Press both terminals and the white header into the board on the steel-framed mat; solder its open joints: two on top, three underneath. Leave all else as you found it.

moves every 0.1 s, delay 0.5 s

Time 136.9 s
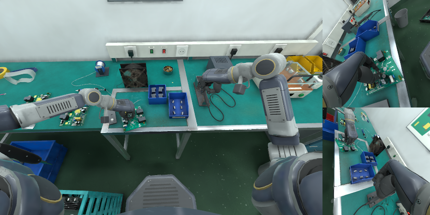C554 R544602347489599508422486561000t521544580i517546624m506543574r490540566l478539560e600604277 L456644340500600500408500461000t517464625i516442626m507455564r490458558l478459552e380564282 E498554

Lt499501499i500499499m500499504r500503504l501502503
Lm500501507r500501506l501502503
Ll501500505
Lm500500503r500499503l500499503
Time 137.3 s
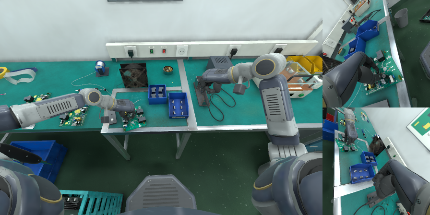C554 R544602347489599508422486561000t521544580i517546624m506543574r490540566l478539560e600604277 L456645340500600500408500461004t517467625i515440626m507455564r490458558l478459552e380564282 E498554

Lt499500500i500501500m500500502r500500502l500500503
Lm500500502r500500502
hold
L500499499m499500502
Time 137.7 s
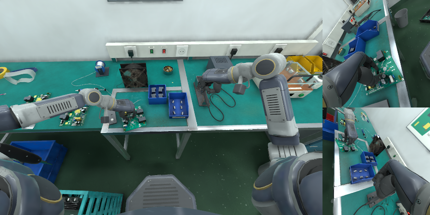C554 R544602346489599508422486561000t521544580i517546624m506543574r490540566l478539560e600604277 L456645340500600500408500461006t516468624i515438625m507456570r490460563l479461556e380564282 E498554

L501495499
L500490499t500496500i500504500
L500487500t500495500i500505500
L499486501i501505500
L499488504t500496500i501505500
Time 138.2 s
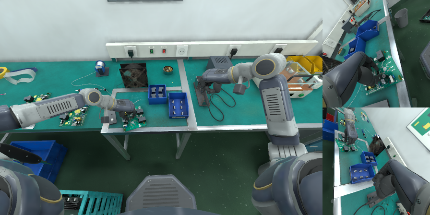C554 R544602346489599508422486561000t521544580i517546624m506543574r490540566l478539560e600604277 L456645340500600500408500461006t515468624i515439625m506456573r490460566l479461560e380564282 E498554

L498492507t500496500i501505500
L499496506t500496500i500505500
Lt500496500
Lt500499499
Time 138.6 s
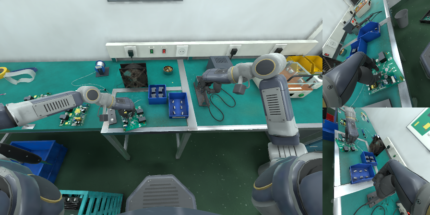C554 R544602346489599508422486561000t521544580i517546624m506543574r490540566l478539560e600604277 L456640341500600500408500461000t515464624i516443626m506456574r490460566l479461560e380561282 E498554

Lt500494498i501507498m501500498r500500498l500499499
Lt501492498i502509497m501500497r500500497l501500497
Lt500495499i501506498m500500497r500500497l501500497
Lm500500497r500500497l501500497
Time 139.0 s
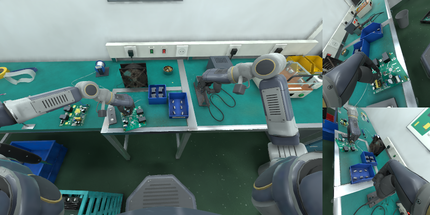C554 R544602346489599508422486561000t521544580i517546624m506543574r490540566l478539560e600604277 L456638343500600500408500461000t515460625i516447626m506456574r490460566l479461560e380561282 E498554

Lm500500497r500500497
L500500498i501505498m500500497r500499498l500499499
L501504494500501500500t501496498l500499499
L502508490e501501501
L502511492i501504499
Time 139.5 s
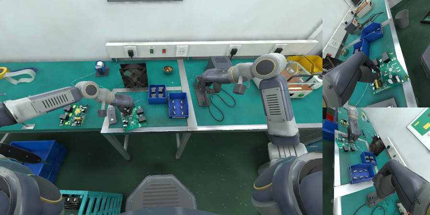C554 R544602346489599508422486561000t521544580i517546624m506543574r490540566l478539560e600604277 L456638343500600500408500461000t515460625i517449626m506456571r490460563l479461556e380561283 E498554

L501512497500500501500
L500512499t500497499
L500511499t500497499
L499511499t501494498i501507497
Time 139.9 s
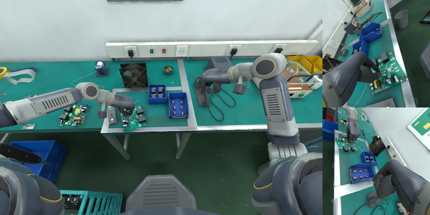C554 R544602346489599508422486561000t521544580i517546624m506543574r490540566l478539560e600604277 L456640341500600500407500462000t515460624i517449625m506456568r490459561l479460555e380561282 E498554

L499514499t501487496i502513495r500500499
L498518498t502482494i503516493m500500498r500499498l500499498
L498521498i502516493m500500497r500499497
L498522498t502481494l500499498
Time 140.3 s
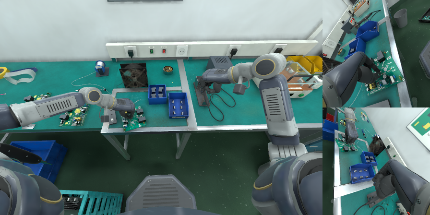C554 R544602347489599508422486561000t521544580i517546624m506543574r490540566l478539560e599604277 L457644341500600500407500462000t515460624i518449625m506456568r490459561l479460555e380563283 E498554

L497520498m500500497r500499498l500499498
L497513498e501503501
L497504498498501500500e500499500
L498494499t503483493m500499499r499499499e499496499
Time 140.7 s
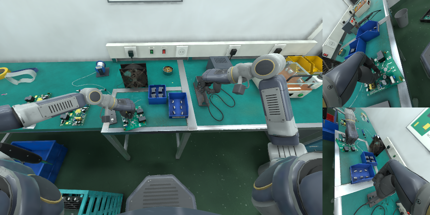C554 R544602347489599508422486561000t521544580i517546624m506543574r490540566l478539560e599605278 L457644342500600501408501462000t514461624i517451625m506456567r490458559l478459554e380565284 E498554

L498485500e498491498
L497482503
L496486505r500500499
L497494504
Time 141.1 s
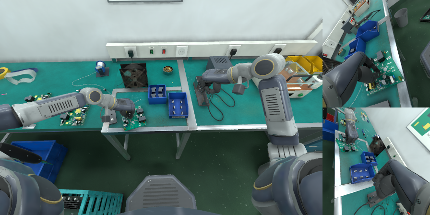C554 R544602347489599508422486561000t521544580i517546624m506543574r490540566l478539560e599605278 L456644341499600500407500462000t514459624i517450625m506456563r490457557l478458551e380563284 E498554

hold
hold
hold
L500499499t503487495i503513494m500500499r500499499l500500499
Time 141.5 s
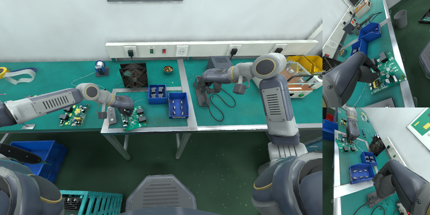C554 R544602347489599508422486561000t521544580i517546624m506543574r490540566l478539560e600604277 L455638342500600500407500463000t514459624i517450625m506455563r490457556l478458551e380560283 E498554

Lt501496499i501504499m500499498r500499498l500499498
Lt501498499i500503499m500500501r500500501l501500500
Li498503499m500501503r500502503l501501503
L500498499m500501504r500501502l500501501
L499491499500498500500t501501499i500499500m500501505r500501502l500501501
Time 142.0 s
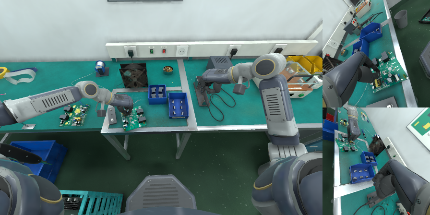C554 R544602346489599508422486561000t521544580i517546624m506543574r490540566l478539560e600604277 L455638343500600500407500463000t514459624i517450625m506455563r490457556l478458551e380560283 E498554

L498484499500496500500t500507500i499491501m500501507r500503504l501503503
L495487498500490500500t500511500i498486500m500501508r500501505l500501505
L493494497500485500500i498487500r500501504l500501504e497479494
L491499497500482500500l500500502
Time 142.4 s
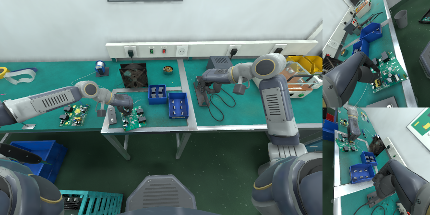C554 R544602346489599508422486561000t521544580i517546624m506543574r490540566l478539560e600605277 L455638343500600500407500463000t514460624i517449626m506455564r490458557l478458552e380560283 E498554

L490500497501481500500i499497500r500500502l501500502
L491499497501481500500r500500502
L491499497500481500500r500500502l500500502e503479499
L491499497500482500500r500500502e498495494
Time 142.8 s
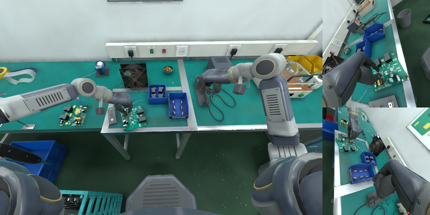C554 R544602346489599508422486561000t521544580i517546624m506543574r490540566l478539560e599604277 L454633343500600499412500453005t514468624i516439626m506457573r490460562l478460555e379553280 E498554

L491500496500481500500l500500501e494505491
L490500497500481500500l501500501
L490499497500481500500
L490499497500481500500t501499501
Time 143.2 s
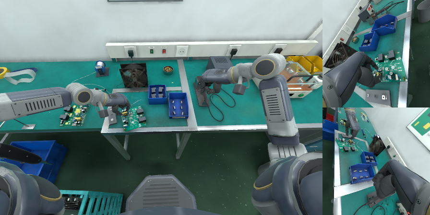C554 R544602347489599508422486561000t521544580i517546624m506543574r490540566l478539560e600605277 L449633342500600500428500430011t514471624i515434626m506457574r490460564l479460558e380542279 E498554

L491499498500481500500
L491499498500481500500
L490500497501481500500
L490500497501481500500e499514498
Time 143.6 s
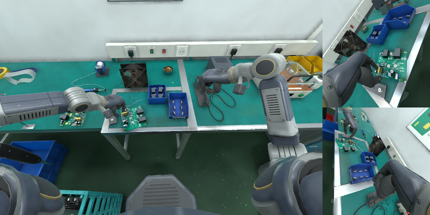C554 R544602347489599508422486561000t521544580i517546624m506543574r490540566l478539560e600605277 L445633341500600500451500413011t514472624i515434626m506457574r490460566l479461559e376547274 E498554

L491499497500482500500e501511501
L491499497500482500500e501513501
L491500497500481500500e501511503
L491500497500482501500e502511505
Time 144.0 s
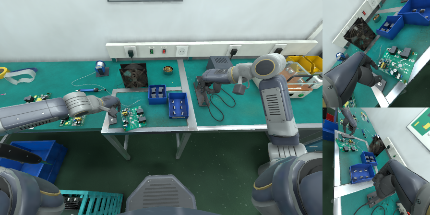C554 R544602347489599508422486561000t521544580i517546624m506543574r490540566l478539560e600605277 L441633340500600500477500403010t515471625i515434626m506457574r490460566l479461559e374556270 E498554

L492499497500484501500e503509506
L494499497500487500500
L495500498500490500500
L497503498500494500500
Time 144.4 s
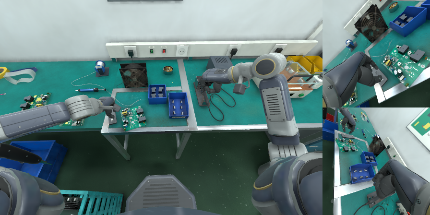C554 R544602347489599508422486561000t521544580i517546624m506543574r490540566l478539560e600604277 L437632339500600500502500400010t515471625i515434626m506457574r490460566l479461559e374560269 E498554

L499506499500496500500
hold
L500501499
hold
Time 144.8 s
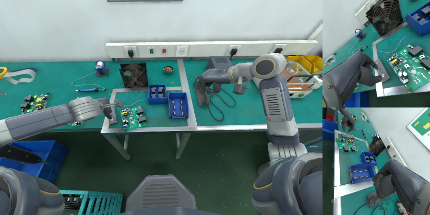C554 R544602347489599508422486561000t521544580i517546624m506543574r490540566l478539560e600605277 L433632338500600500528500404010t515471625i515434626m506457574r490460566l479461559e375564271 E498554

L500500499
hold
hold
L500508499500501500500
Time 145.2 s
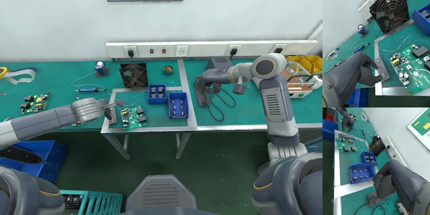C554 R544602347489599508422486561000t521544580i517546624m506543574r490540566l478539560e600605277 L433634338500600500533500406010t515471625i515434626m506457574r490460566l479461559e375566272 E498554

L500516498
L499518498500501500500
L500516499e502506502
L500513499
L500509499
L500505499
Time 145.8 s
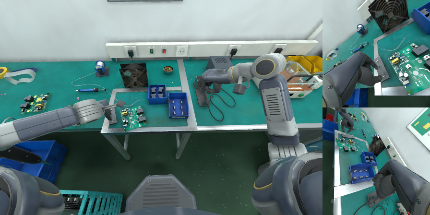C554 R544602347489599508422486561000t521544580i517546624m506543574r490540566l478539560e600605277 L433638338500600500532500405010t515471625i515434626m506457574r490460566l479461559e375569271 E498554

hold
L500501498499500500500
Lt500495499i501504500
L500501499t500494499
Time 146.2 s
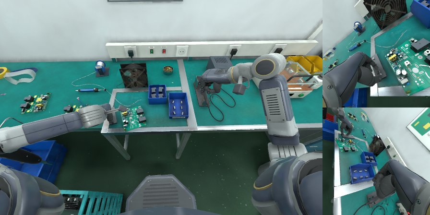C554 R544602347489599508422486561000t521544580i517546624m506543574r490540566l478539560e600605277 L432644338500600500531500405010t515471625i515435626m506457574r490460566l479461559e376571271 E498554

Li501505500
Lt500496500i501506500
hold
Lt500497500i501508499
Lt500502500i501508499
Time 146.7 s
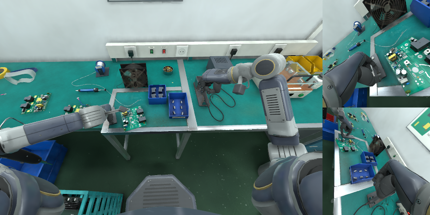C554 R544602347489599508422486561000t521544580i517546624m506543574r490540566l478539560e599605277 L432644338500600500531500405007t515468624i515435626m506457574r490460566l479461559e376571272 E498554

Li501508499
Lt500496499i501506498
Lt501490498i501508497m500500497r500500497l500500498
Lt501489497
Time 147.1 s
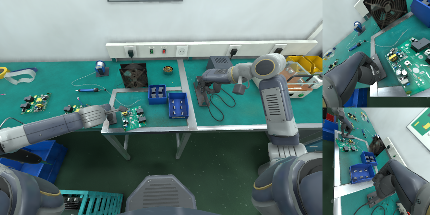C554 R544602347489599508422486561000t521544580i517546624m506543574r490540566l478539560e599605277 L432644338500600500531500405002t515464624i516438627m506457574r490460566l479461559e376571272 E498554

Lt500491497i501508497m500500497r500500497l500500497
Lt500493498i501509497m500500497r500500497
Lm500500497r500500497l501499498
Lm500500497r500500497l501499498
